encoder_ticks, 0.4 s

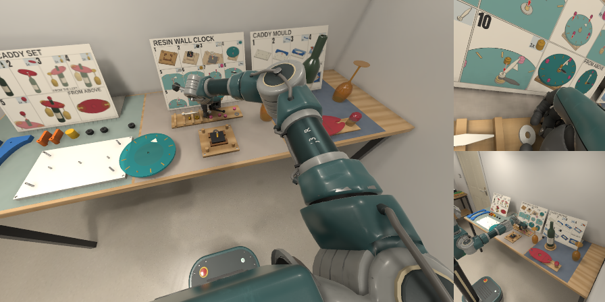R joints 96 11 -119 57 -110 66 -88, 735 -79 4, 0 -1 -100, 82 -58 1, 15, tips 17 26 107, 17 68 108, 6 44 74, -10 40 66, -22 39 60. Torso joints 579. Base. Head -14 53. Camera 127 -20 492, 58 -14 -80, -24 -97 0
3137,2175,692,2701,801,2801,1045,15,17,26,107,17,68,108,6,44,74,-10,40,66,-22,39,60,579,0,0,2048,1892,2648

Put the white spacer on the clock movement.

3135,2173,692,2699,802,2801,1044,9,17,30,107,18,64,108,6,44,74,-10,40,66,-21,39,60,579,0,0,2048,1893,2648
